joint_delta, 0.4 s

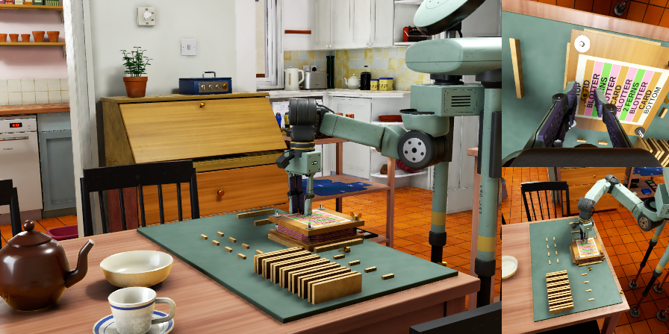R joints 48 99 -75 124 -74 97 46, 595 100 835, 0 0 -100, -52 85 0, 28. Torso joints 544. Base. Camera 946 1600 1199, -14 -98 -16, -99 15 -2

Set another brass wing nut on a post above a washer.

R500500500500500500500473 B500500500
